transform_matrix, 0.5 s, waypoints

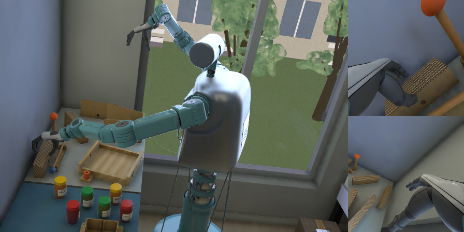R 506 -158 1270, 0 0 -100, 100 0 0, 96, tips 15 -12 123, 21 106 124, 4 106 125. L 704 389 858, 30 13 -95, -87 -37 -32, 53, tips 15 -13 124, 21 -81 125, 4 -81 125. Base. Camera -229 1707 1941, 22 -86 -46, -94 -32 14
right matrix: 0.000 1.000 -0.002 0.506 1.000 0.000 0.001 -0.158 0.001 -0.002 -1.000 1.270; gripper: 0.096; thumb: 0.015 -0.012 0.123; index: 0.021 0.106 0.124; middle: 0.004 0.106 0.125
left matrix: 0.388 -0.872 0.299 0.704 -0.922 -0.367 0.125 0.389 0.000 -0.324 -0.946 0.858; gripper: 0.053; thumb: 0.015 -0.013 0.124; index: 0.021 -0.081 0.125; middle: 0.004 -0.081 0.125
base: 0.000 0.000 0.000

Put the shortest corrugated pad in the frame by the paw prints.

right matrix: 0.000 1.000 -0.002 0.506 1.000 0.000 0.001 -0.157 0.001 -0.002 -1.000 1.270
left matrix: 0.388 -0.872 0.299 0.704 -0.922 -0.367 0.126 0.389 0.000 -0.325 -0.946 0.849; gripper: 0.045; thumb: 0.015 -0.019 0.124; index: 0.021 -0.076 0.125; middle: 0.004 -0.077 0.125
